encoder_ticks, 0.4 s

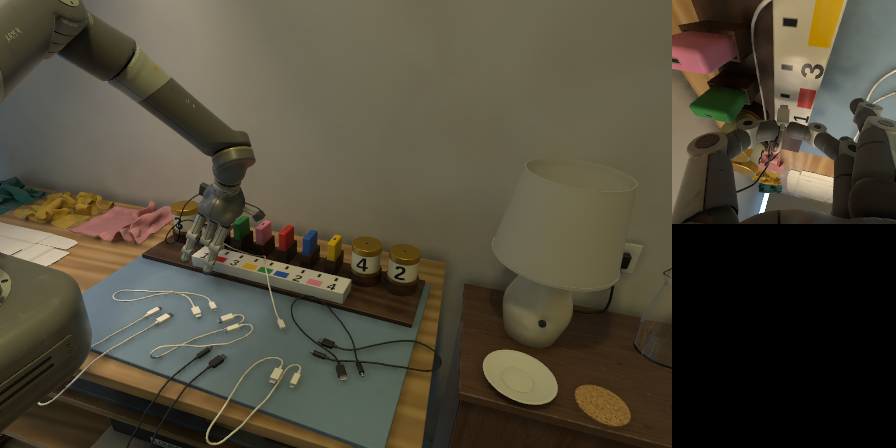R joints -35 68 -39 88 -78 -58 -36, 707 175 106, 19 35 -92, -98 -1 -20, 9, tips 0 -19 159, 30 95 177, 0 14 161, -30 95 176. Torso joints 976. Base. Camera -70 -422 627, 84 30 -45, 35 -93 4
1655,2818,1602,3048,1159,1387,1635,9,0,-19,159,30,95,177,0,14,161,-30,95,176,976,0,0,2048

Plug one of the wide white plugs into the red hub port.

1665,2823,1600,3047,1161,1387,1623,0,0,-11,154,30,95,177,0,1,154,-30,95,177,976,0,0,2048
